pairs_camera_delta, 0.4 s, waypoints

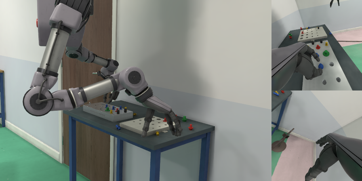R 85 151 1079, 2 100 0, 95 -2 30, 96, tips 15 -12 123, 26 105 124, 5 106 125, -16 106 122, -40 102 103. L -179 68 1936, -34 93 -12, -80 -22 57, 12, tips 15 -27 124, 22 -66 125, 5 -43 74, -11 -40 66, -27 -37 59. Base. Camera 500, 3 -98 -18

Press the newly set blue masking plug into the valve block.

R: position x=+0 y=+0 z=+0 | L: position x=+0 y=-4 z=+3 rotation rx=+5.1 ry=+27.5 rz=-6.6 thumb thumb_x=+0 thumb_y=+0 thumb_z=+0 index index_x=+0 index_y=+1 index_z=+0 middle middle_x=+0 middle_y=-1 middle_z=-1 ring ring_x=+0 ring_y=-1 ring_z=-1 little little_x=+0 little_y=+0 little_z=+0 | base forward=+0 left=+0 turn_left=+0.0
